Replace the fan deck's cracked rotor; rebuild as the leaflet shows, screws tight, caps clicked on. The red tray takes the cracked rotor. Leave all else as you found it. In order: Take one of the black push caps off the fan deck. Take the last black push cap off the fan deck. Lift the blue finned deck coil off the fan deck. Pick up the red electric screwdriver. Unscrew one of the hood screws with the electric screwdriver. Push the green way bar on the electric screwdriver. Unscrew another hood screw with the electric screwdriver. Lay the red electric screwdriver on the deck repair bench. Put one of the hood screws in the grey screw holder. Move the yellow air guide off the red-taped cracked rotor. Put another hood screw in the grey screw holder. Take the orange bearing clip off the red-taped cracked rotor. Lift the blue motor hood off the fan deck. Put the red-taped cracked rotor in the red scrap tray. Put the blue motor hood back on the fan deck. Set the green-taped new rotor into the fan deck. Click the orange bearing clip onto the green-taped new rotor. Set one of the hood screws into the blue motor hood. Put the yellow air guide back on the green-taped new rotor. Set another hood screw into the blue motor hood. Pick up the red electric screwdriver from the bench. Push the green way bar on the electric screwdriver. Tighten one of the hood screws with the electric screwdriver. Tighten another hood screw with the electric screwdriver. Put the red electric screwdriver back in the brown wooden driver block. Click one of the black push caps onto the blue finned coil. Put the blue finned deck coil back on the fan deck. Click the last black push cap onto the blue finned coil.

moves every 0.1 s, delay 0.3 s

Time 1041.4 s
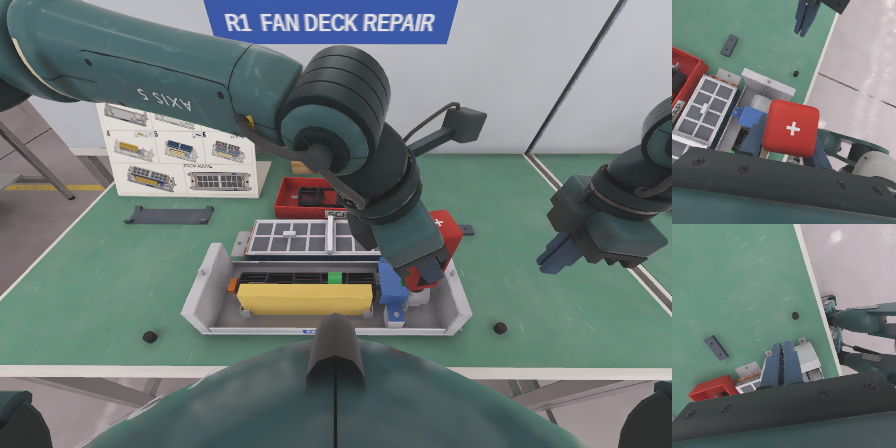C547 R579580304499600500483500402004e633531251 L528566296549587508516500401042e427510306 E500547

L498511504500500501500
L499511502
L500510501
L500509500
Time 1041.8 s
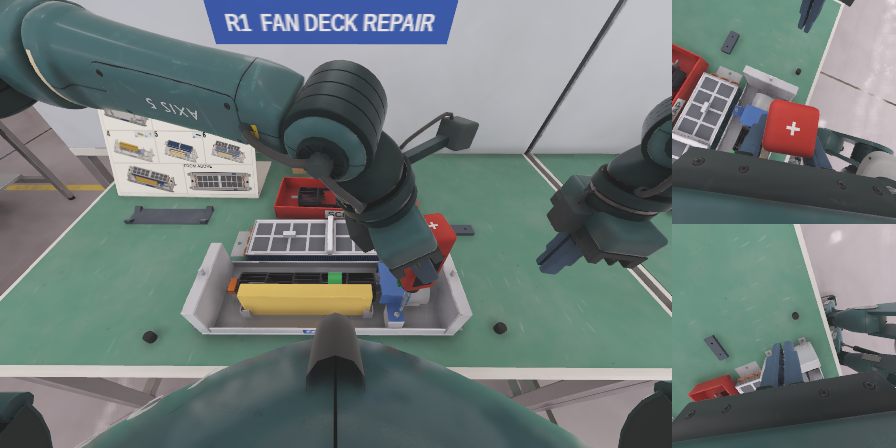C547 R579580304499600500483500402004e633531251 L527570298548587508516500401042e427512307 E500547

L500511500
hold
hold
L501510501
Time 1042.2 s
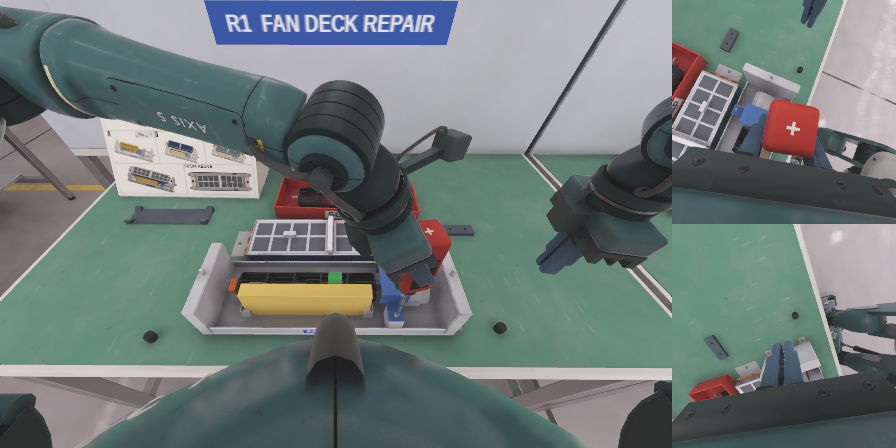C547 R579580304499600500483500401004e633531252 L527572298549587508516500401042e427513308 E500547

hold
hold
hold
hold
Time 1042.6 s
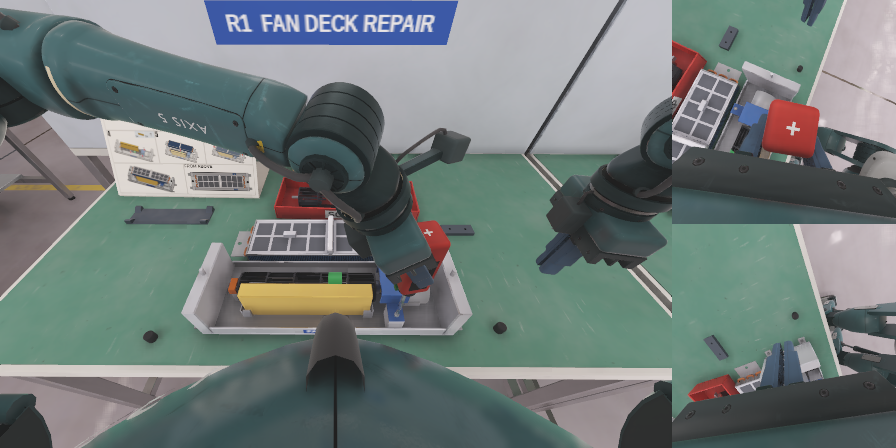C547 R579580304499600500483500401004e633531251 L527572298548587508516500401042e427513308 E500547

hold
hold
hold
hold
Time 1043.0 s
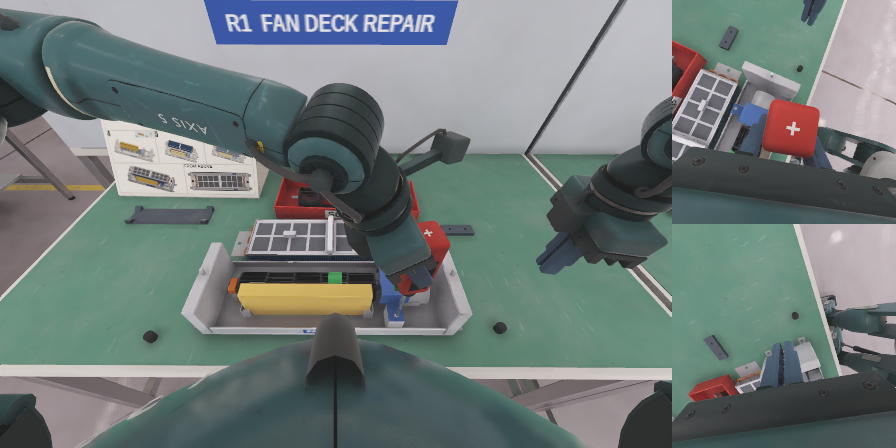C547 R579580304499600500483500402004e633531251 L527572298548587508516500401042e427513308 E500547

hold
L501506501
L501505501
hold
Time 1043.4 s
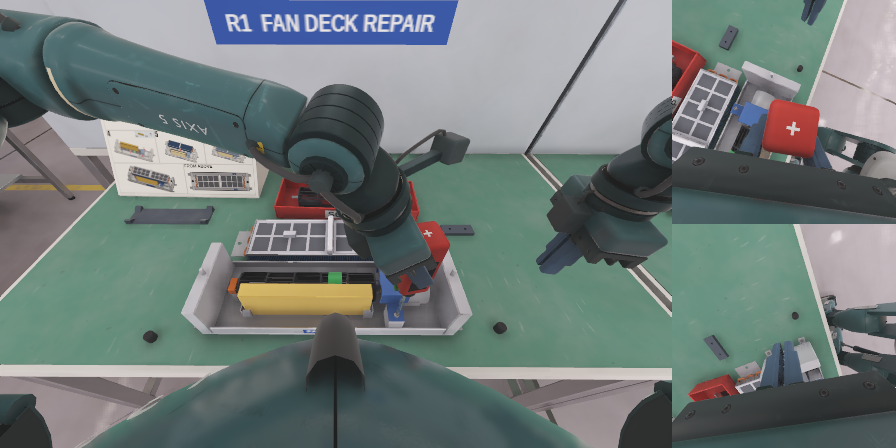C547 R579580304499600500483500402004e633531251 L527573298548587508516500401042e427513308 E500547

hold
hold
hold
hold
